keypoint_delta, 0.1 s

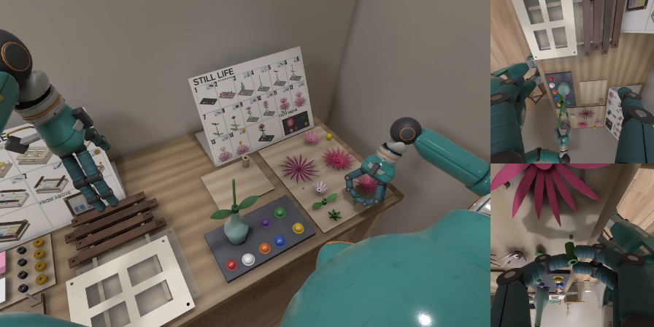R 320 708 484, -39 87 -32, 64 0 -77, 5, tips 0 -13 129, 12 10 131, -12 7 130. L -265 406 345, 18 98 6, -32 1 95, 126, tips 0 75 145, 12 -74 147, -12 -74 147. Base. Camera 750, -1 75 66, 100 1 0

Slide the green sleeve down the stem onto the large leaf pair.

R500496500503500496497500503t500501499i500496498m500500500 L500500500500500500500500500 B500500500
